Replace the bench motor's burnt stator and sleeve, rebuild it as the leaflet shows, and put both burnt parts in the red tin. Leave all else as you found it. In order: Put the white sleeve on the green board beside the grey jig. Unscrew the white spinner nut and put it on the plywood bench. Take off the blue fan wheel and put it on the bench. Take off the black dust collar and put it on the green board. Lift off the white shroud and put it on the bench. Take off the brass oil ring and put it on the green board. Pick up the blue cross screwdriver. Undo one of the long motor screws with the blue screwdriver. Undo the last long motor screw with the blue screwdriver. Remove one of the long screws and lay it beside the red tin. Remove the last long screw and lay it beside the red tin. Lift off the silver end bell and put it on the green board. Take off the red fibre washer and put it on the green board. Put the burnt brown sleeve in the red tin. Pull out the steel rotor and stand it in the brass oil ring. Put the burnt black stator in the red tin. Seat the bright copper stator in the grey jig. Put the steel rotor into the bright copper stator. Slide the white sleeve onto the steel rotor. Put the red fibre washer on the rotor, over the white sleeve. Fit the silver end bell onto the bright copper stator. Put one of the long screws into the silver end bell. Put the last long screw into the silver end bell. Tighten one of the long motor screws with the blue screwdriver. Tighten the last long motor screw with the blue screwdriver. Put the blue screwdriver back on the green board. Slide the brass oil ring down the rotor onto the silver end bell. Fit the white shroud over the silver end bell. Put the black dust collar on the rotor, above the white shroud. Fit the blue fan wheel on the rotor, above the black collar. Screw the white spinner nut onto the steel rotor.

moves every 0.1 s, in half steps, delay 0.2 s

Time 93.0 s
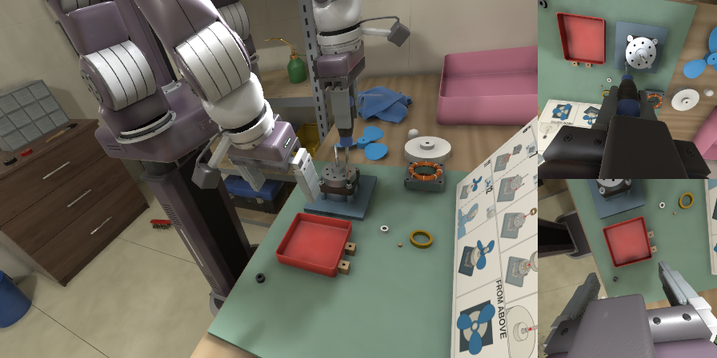C535 R489572344514597522585500447094e451461360 L522565377500600500551500586030e492469427

L496502514502384499500
L495502512502384499500
L493502511502382499500
L492504509501382502500
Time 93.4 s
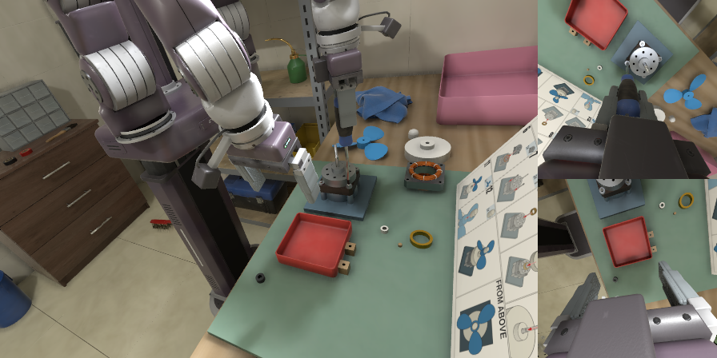C535 R488572344514597522585500447094e451461360 L522565378500600499489501599030e492469428

L492504509501382502500
L491504508501384502500
L489504504501384502500
L488504502501382502500
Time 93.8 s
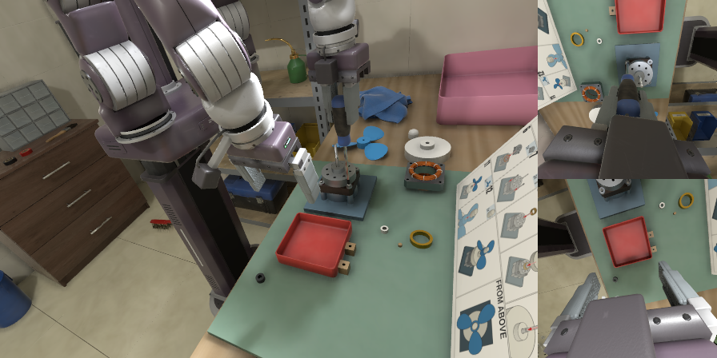C535 R489572344514597522585500447094e451461360 L521565379500600499413501549030e491468429

L489504501501384502500
L491504500501382502500
L492504498501384502500
L494504497500382500500
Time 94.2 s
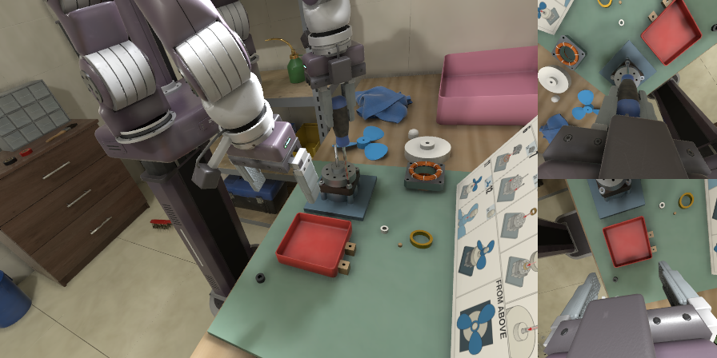C535 R488572344514597522585500447094e451461360 L519565379501600500403500476030e490467428

L495504496498384501500
L497504495498384501500
L499504494500382500500
L500504496500382500500
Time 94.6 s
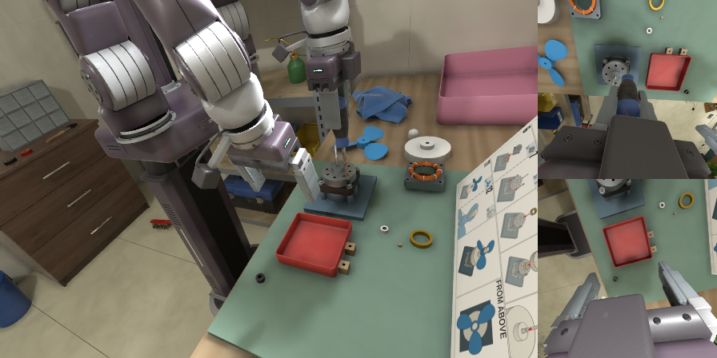C535 R488572344514597522585500447094e451461360 L518565378500600500453500412030e490468428

L502504496499382498500
L503504498499382498500
L505504497499382498500
L506500499500392500500
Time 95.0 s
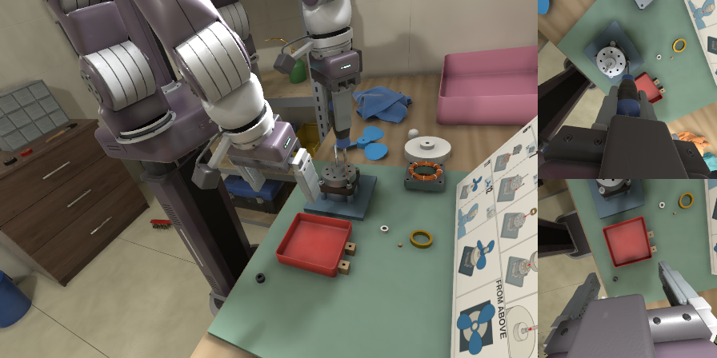C535 R488572344514597522585500447094e451461360 L519565376500600500536500407030e491469426

L505486502500436500500
L502472503499490498500
L496474505499552498500
L491488508500596500500
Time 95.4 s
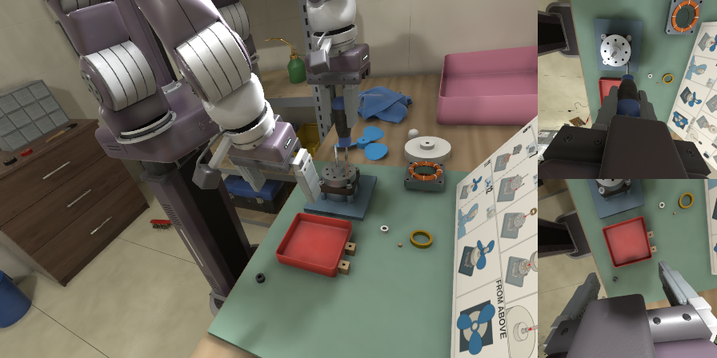C535 R489573344514597522585500447094e451461360 L520563375500600500581500441030e491468427

L491496508500616500500
L493498508500618500500
L496498509501618502500
L497498511501618502500
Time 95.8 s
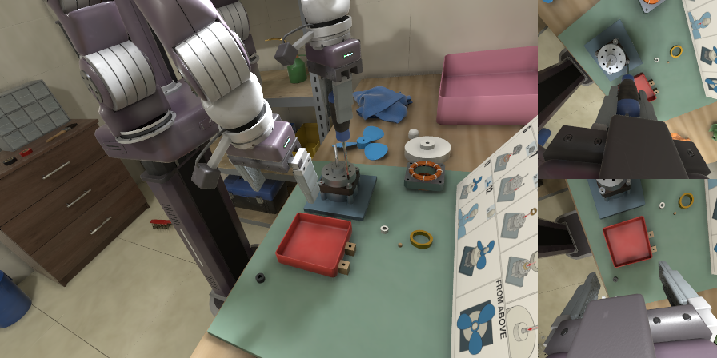C535 R488572344514597522585500447094e451461360 L518561376500600500516499401030e490466428

L500498512500620500500
L500498512500620500500
L501496511500620500500
L503498510500620500500
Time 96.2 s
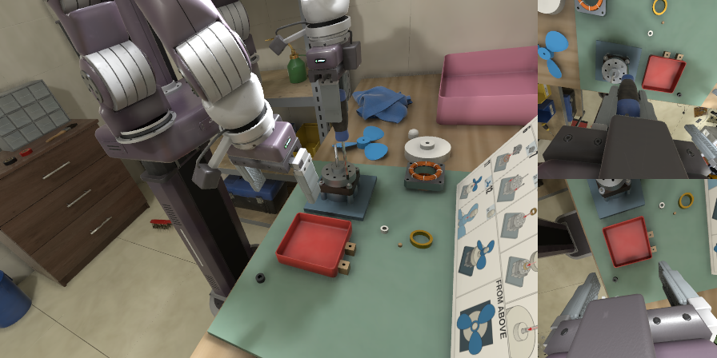C535 R489572344514597522585500447094e451461360 L518561378500600500435500424030e490466429

L505498509500620500500
L506498506500620500500
L507498505500620500500
L506498503499620498500
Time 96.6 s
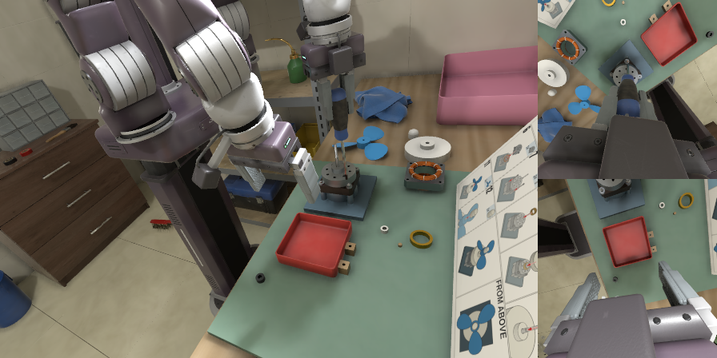C535 R489572344514597522585500447094e451461360 L519561379499600500400499490030e490466429

L507498501499620498500
L507498501500620500500
L506498499500620500500
L505498497499620498500
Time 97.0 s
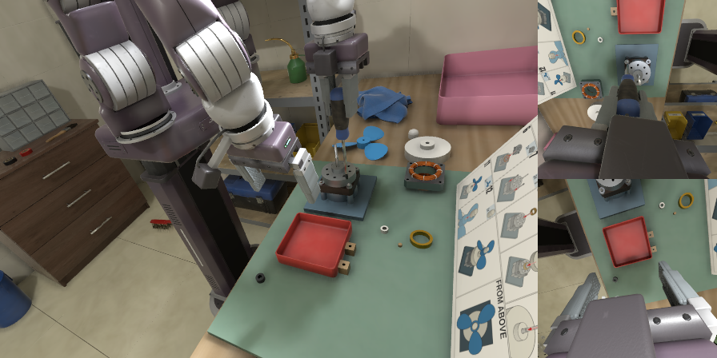C535 R488572344514597522585500447094e451461360 L521561379500600501437499578030e491466429

L503498494497620499500
L502498495498620501500
L499498494500620500500
L499496494500612500500
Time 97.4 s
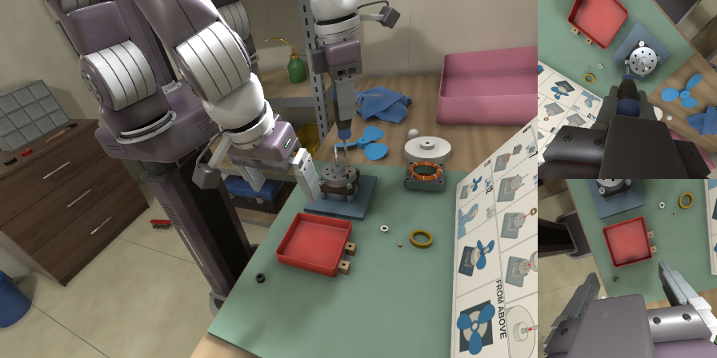C535 R489572344514597522585500447094e451461360 L522561378500600500509500600030e491467428

L498496497500572500500
L498498501498528501500
hold
hold
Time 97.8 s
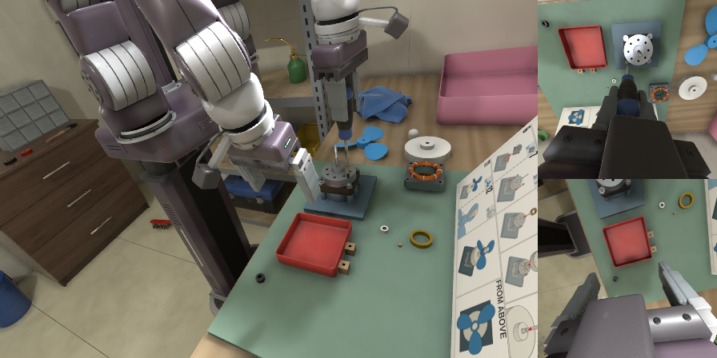C535 R489572344514597522585500447094e451461360 L522561376500600500567500574030e492467427

L499498503500500500500
L499498503
L499506503
L499524503
L499528503500488500500
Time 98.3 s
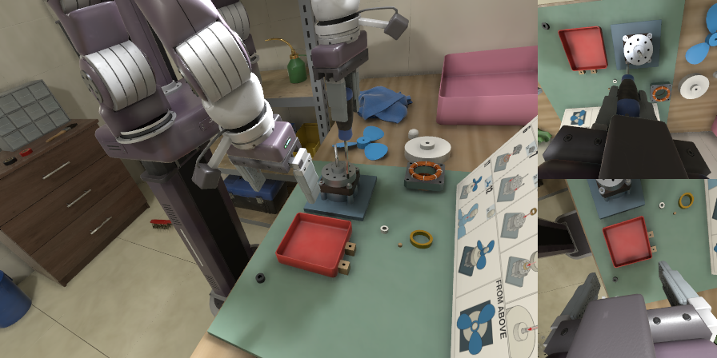C535 R489572344514597522585500447094e451461360 L522562376500600500568500574030e492468427

L502514503500466500500
L500510504499462498500
L500510504499478498500
hold
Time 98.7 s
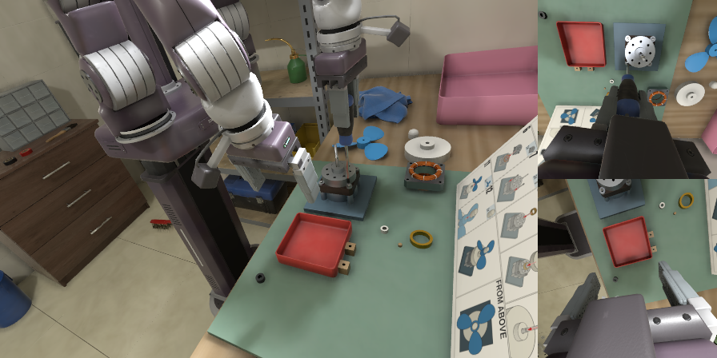C535 R488572344514597522585500447094e451461360 L522564376500600500554500584030e493469426

hold
L500510504499472498500
L501510506499444498500
L500510509499432498500
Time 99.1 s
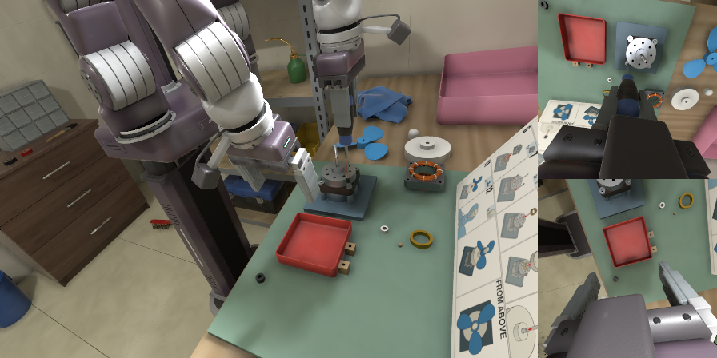C535 R488572344514597522585500447094e451461360 L522564377500600500550500587030e493469426

L500510509500438500500
L499510507500460500500
hold
hold
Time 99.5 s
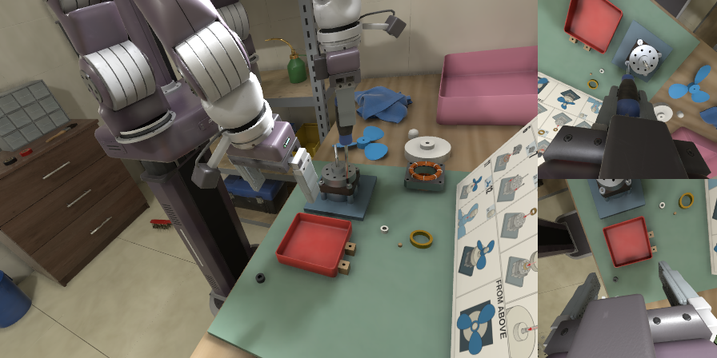C535 R488572344514597522585500447094e451461360 L523564378499600500506500600030e493469427

hold
L499492503501506497500
L499478503501516497500
L499476498500544500500
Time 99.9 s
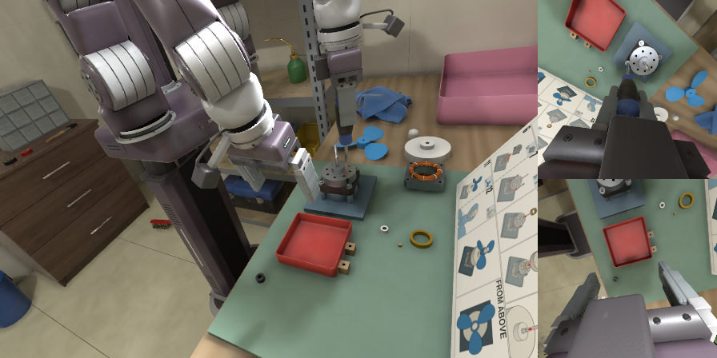C535 R488572344514597522585500447094e451461360 L522564378499600500505500600030e493468427

L495486496500572500500
L494494494500584500500
L496498493500580500500
L498498497498550501500
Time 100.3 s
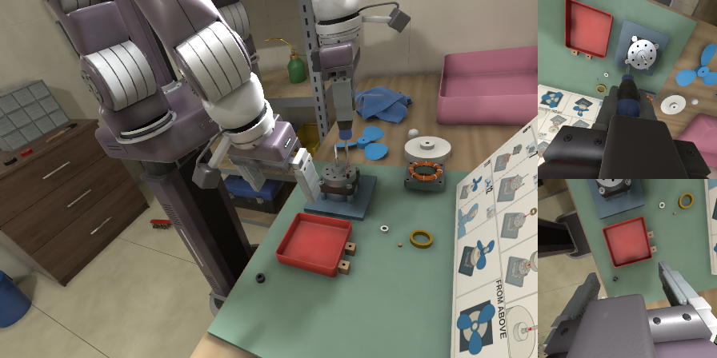C535 R489572344514597522585500447094e451461360 L522561377500600500542500591030e492467428

hold
L500498504500502500500
hold
hold
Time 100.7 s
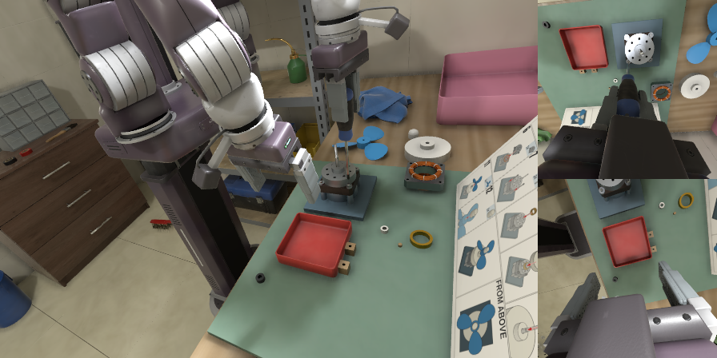C535 R489572344514597522585500447094e451461360 L522561375500600500567500574030e492468427

hold
hold
L499498503500502500500
L500498504
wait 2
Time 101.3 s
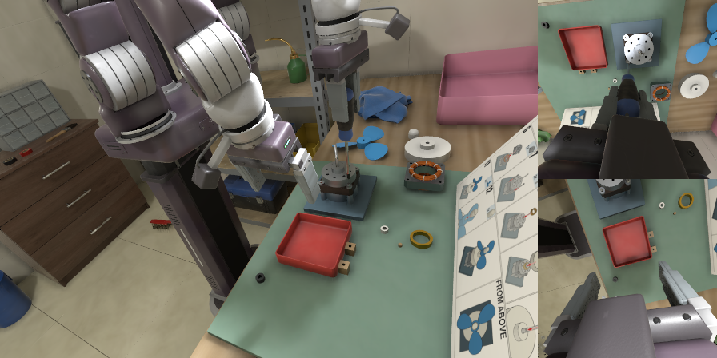C535 R489572344514597522585500447094e451461360 L522561376500600500568500574030e492468427

hold
L497506502
L497516502
L497520502
L499518503500494500500
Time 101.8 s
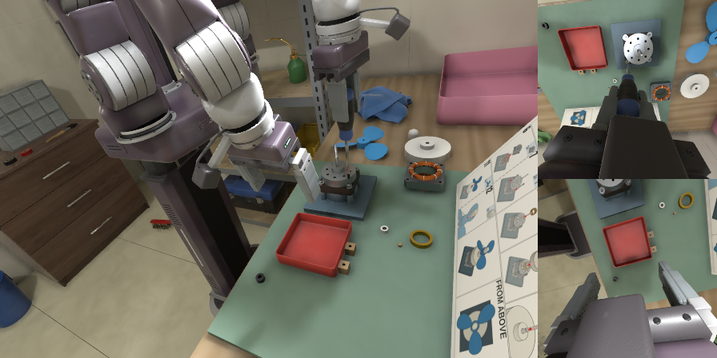C535 R489572344514597522585500447094e451461360 L522562376500600501568500573030e492468426

L500510504499460498500
L500506509499426498500
L501506511500408500500
L501506511500410500500
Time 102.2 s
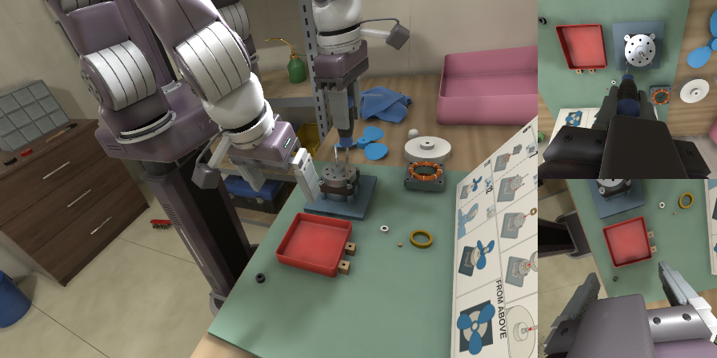C535 R488572344514597522585500447094e451461360 L522565376500600500559500581030e492469426

L499506507500442500500
L498506505
hold
hold
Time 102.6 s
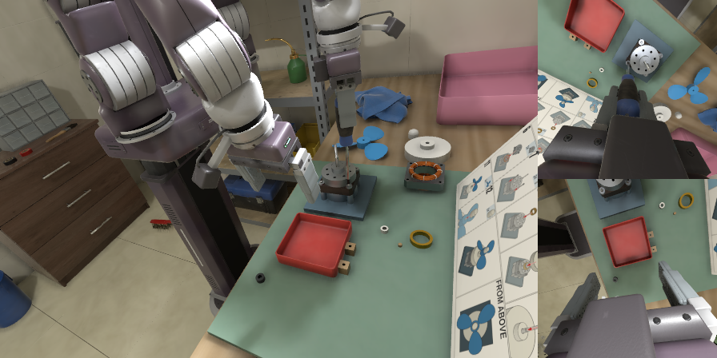C535 R489572344514597522585500447094e451461360 L522565377500600500506500600030e492469427

hold
hold
hold
hold
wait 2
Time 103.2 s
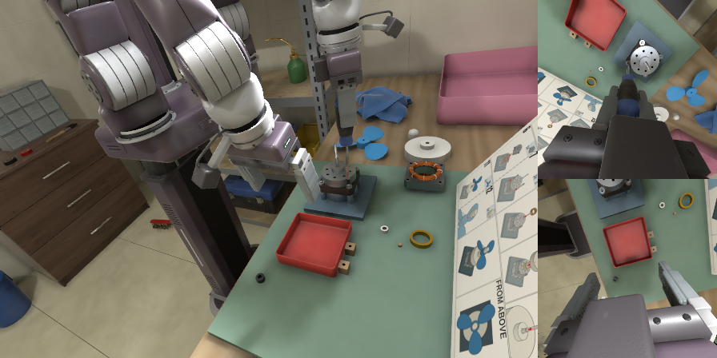C535 R488572344514597522585500447094e451461360 L522565377500600500505500600030e492469427

hold
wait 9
L498504508500452500500
L497504511500406500500
L495504512500386500500
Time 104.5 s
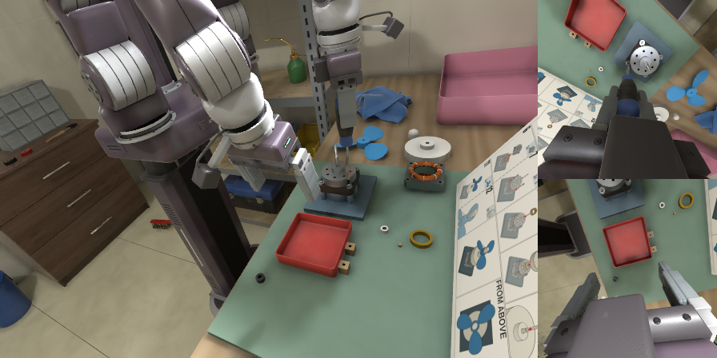C535 R489572344514597522585500447094e451461360 L522565377500600500502500600030e492469427

L494504510501384502500
L493504511501386502500
L492504509503384501500
L489504509502384499500
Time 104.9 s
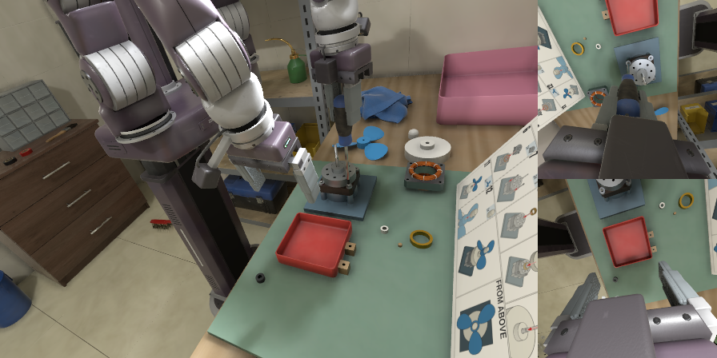C535 R489572344514597522585500447094e451461360 L522565379500600500422500562030e492468428

L490504506502384499500
L489504504501386502500
L490504503501384502500
L491504500501384502500
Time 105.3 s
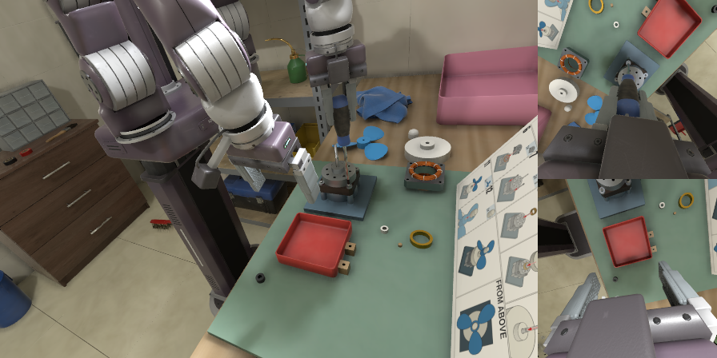C535 R488572344514597522585500447094e451461360 L520565379501600500401501484030e491467428

L490504499501384502500
L492504498500384500500
L494504497500384500500
L497504495500384500500
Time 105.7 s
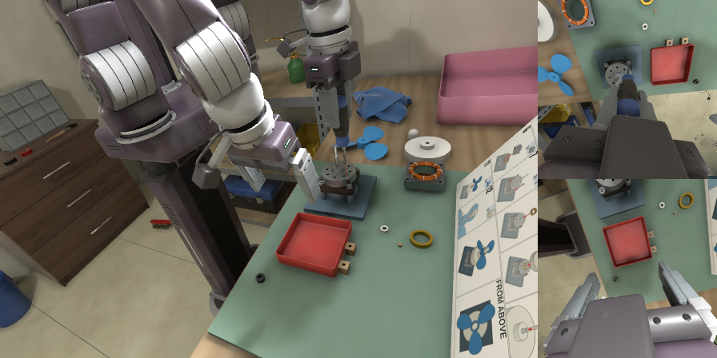C535 R489572344514597522585500447094e451461360 L518565379500600500438500421030e490467428

L499504494500384500500
L500504496500386500500
L502504496500384500500
L505504497499384498500
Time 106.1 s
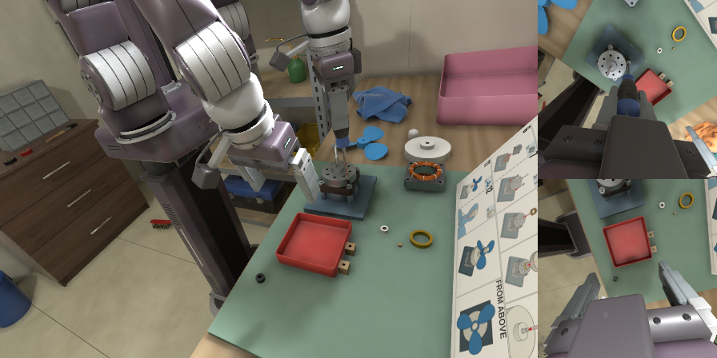C535 R488572344514597522585500447094e451461360 L518565377500600501517501401030e490468427

L506500499499392498500
L503486501499436498500
L501472502500492500500
L497472506500552500500
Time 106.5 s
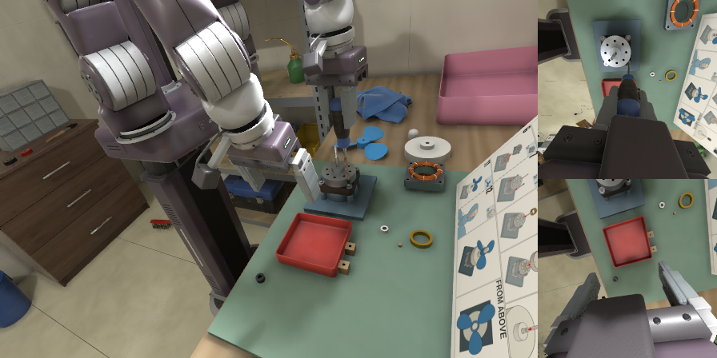C535 R489573344514597522585500447094e451461360 L519565375499600500581500441030e491468426

L493486508500596500500
L493498511500614500500
L494498510500620500500
L497498511500620500500
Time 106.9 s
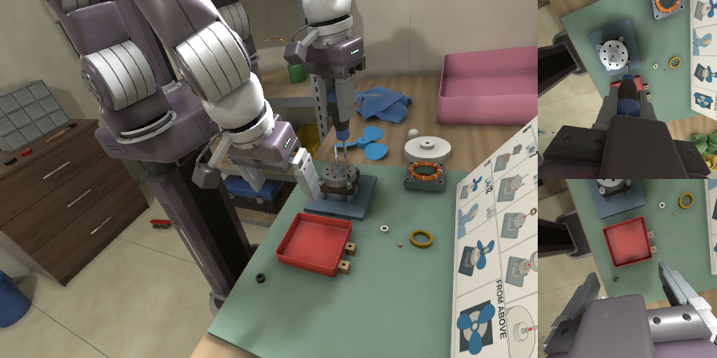C535 R488572344514597522585500447094e451461360 L519561376500600500548500412030e490466428

L500498512500620500500
L502498512500620500500
L504498511500620500500
L505498509500620500500
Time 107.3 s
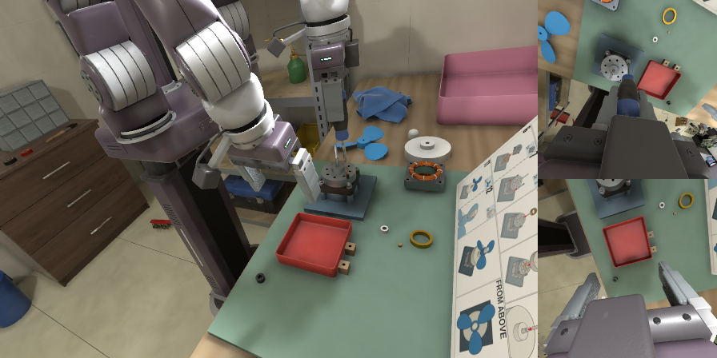C535 R489572344514597522585500447094e451461360 L518561378500600500463500407030e489465429

L507498508500620500500
L507498505500620500500
L507498505500620500500
L506498503500620500500
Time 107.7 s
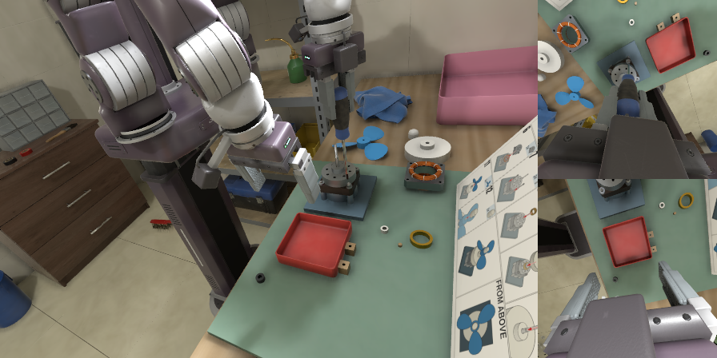C535 R489572344514597522585500447094e451461360 L520561379499600500405499470030e490465430

L507498501499620498500
L508498498499620498500
L505498497500620500500
L504498495500622500500
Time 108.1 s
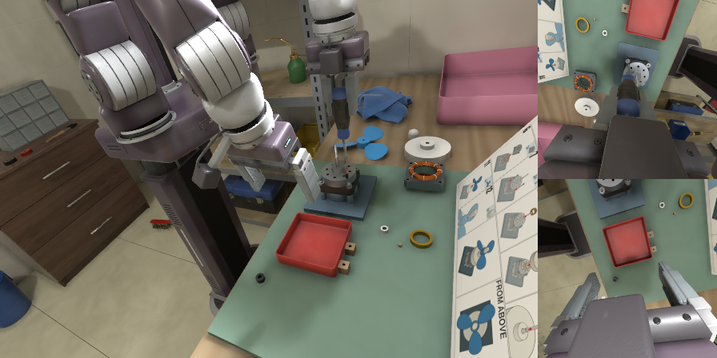C535 R489572344514597522585500447094e451461360 L521561379500600500416500554029e491466429

L503498494498620501500
L502498495497620499500
L499498494499620498500
L494496494500620500500
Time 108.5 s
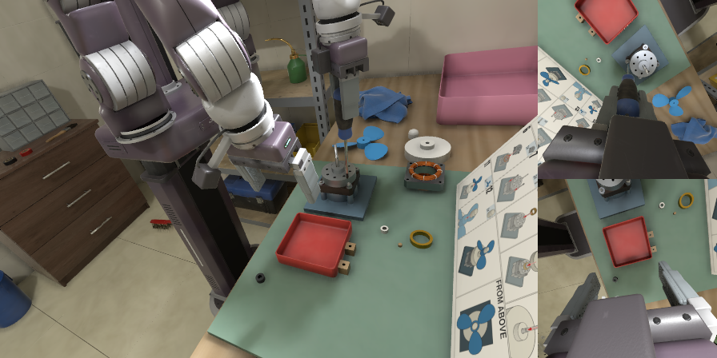C535 R489572344514597522585500447094e451461360 L523561378500600500488499599029e492467428

L494496494500612500500
L497498499498572501500
hold
hold
